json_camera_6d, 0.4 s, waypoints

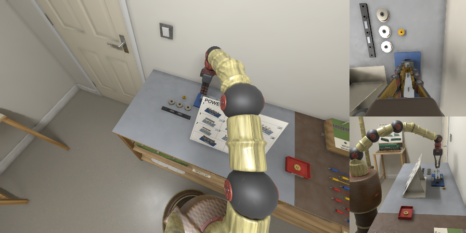R 196 -170 972, 0 50 87, 40 -80 45, 14. Base. Camera 885, 0 -49 -87
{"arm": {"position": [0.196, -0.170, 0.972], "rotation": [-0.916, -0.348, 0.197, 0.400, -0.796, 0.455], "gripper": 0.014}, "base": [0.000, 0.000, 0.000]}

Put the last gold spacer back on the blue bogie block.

{"arm": {"position": [0.196, -0.165, 0.980], "rotation": [-0.916, -0.348, 0.197, 0.400, -0.796, 0.454], "gripper": 0.008}, "base": [0.000, 0.000, 0.000]}
